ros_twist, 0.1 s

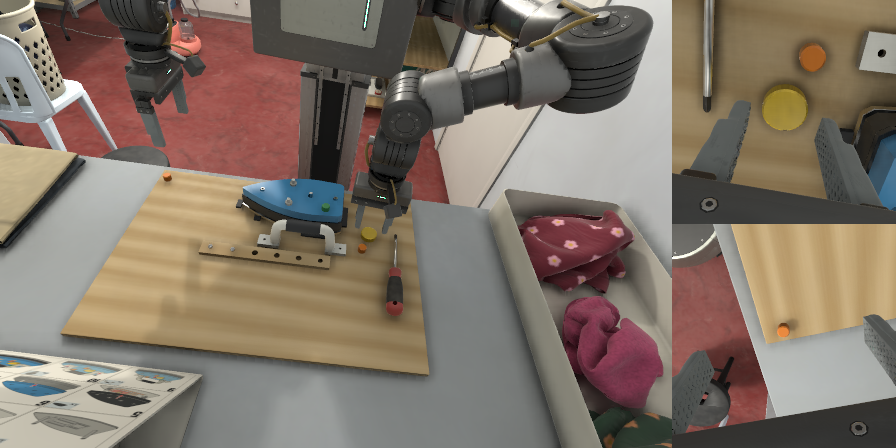R 390 -260 964, 0 0 -100, 99 11 0, 110. L 429 180 833, 0 0 -100, 0 -100 0, 49. Camera 917 126 1367, -66 -3 -75, -17 98 11

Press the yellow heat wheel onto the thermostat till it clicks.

right_twist: {linear: {x: 0.000, y: 0.000, z: 0.000}, angular: {x: 0.00, y: 0.00, z: 0.00}}
right_gripper: {position: 0.110}
left_twist: {linear: {x: 0.001, y: 0.002, z: -0.005}, angular: {x: 0.00, y: 0.00, z: 0.00}}
left_gripper: {position: 0.049}
